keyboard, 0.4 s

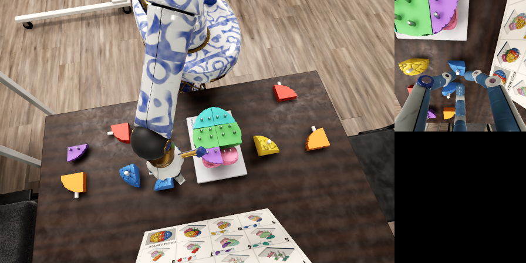R -95 643 146, 1 100 0, -31 1 -95, 19, tips 0 -18 146, 15 9 147, -15 9 147. Base. Camera 1566, -3 92 38, 100 3 0

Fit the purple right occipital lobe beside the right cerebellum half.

B 3 -24 0.0
